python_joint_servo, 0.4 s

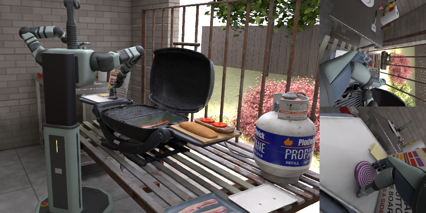R joints 105 27 45 98 14 2 -74, 522 -60 278, 1 1 -100, 57 82 2, 81, tips 13 -9 104, 18 87 105, 3 85 105, -10 84 102. L joints 148 55 75 139 60 12 113, 466 117 658, 68 -73 1, -48 -43 77, 39, tips 12 -4 104, 13 -74 105, 6 -37 62, -8 -34 55. Torso joints 781. Base. Camera -1629 -1035 772, 94 26 -24, 27 -96 2
right.servo_j([1.836, 0.472, 0.786, 1.709, 0.243, 0.030, -1.296])
right.gripper.move(0.081)
right.move_thumb(0.013, -0.009, 0.104)
right.move_index(0.018, 0.087, 0.105)
right.move_middle(0.003, 0.085, 0.105)
right.move_ring(-0.010, 0.084, 0.102)
left.servo_j([2.585, 0.952, 1.311, 2.434, 1.055, 0.209, 1.978])
left.gripper.move(0.039)
left.move_thumb(0.012, -0.004, 0.104)
left.move_index(0.013, -0.074, 0.105)
left.move_middle(0.006, -0.037, 0.062)
left.move_ring(-0.008, -0.034, 0.055)
torso.move(0.781)
base.move(0.000, 0.000, 0.000)

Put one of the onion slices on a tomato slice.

right.gripper.move(0.071)
right.move_thumb(0.013, -0.002, 0.104)
right.move_middle(0.003, 0.076, 0.105)
right.move_ring(-0.010, 0.076, 0.102)
left.move_thumb(0.012, -0.003, 0.105)
left.move_index(0.013, -0.075, 0.105)
